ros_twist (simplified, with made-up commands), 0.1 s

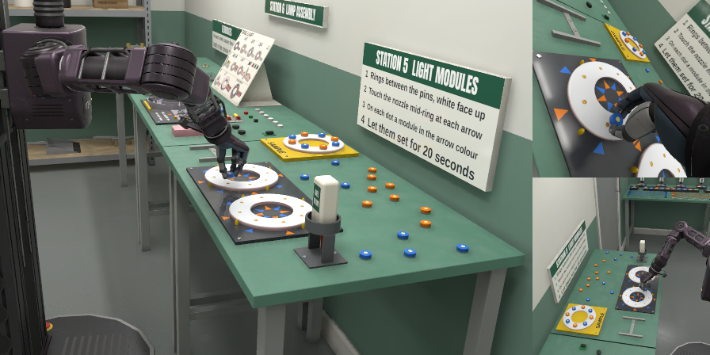R 457 -61 826, 1 1 -100, 77 64 1, 17, tips 12 23 104, 20 53 105, 5 53 105, -8 35 47, -18 35 43. Base. Camera 311 -1410 1303, 16 93 -34, 99 -16 4

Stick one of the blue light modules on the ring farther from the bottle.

twist: {linear: {x: -0.005, y: 0.003, z: -0.038}, angular: {x: 0.03, y: 0.01, z: 0.04}}
gripper: {position: 0.002}
thumb: {thumb_x: 0.000, thumb_y: 0.000, thumb_z: 0.000}
index: {index_x: 0.000, index_y: 0.000, index_z: 0.000}
middle: {middle_x: 0.000, middle_y: 0.000, middle_z: 0.000}
ring: {ring_x: 0.000, ring_y: 0.000, ring_z: 0.000}
little: {little_x: 0.000, little_y: 0.000, little_z: 0.000}
cmd_vel: {linear: {x: 0.000, y: 0.000}, angular: {z: 0.00}}
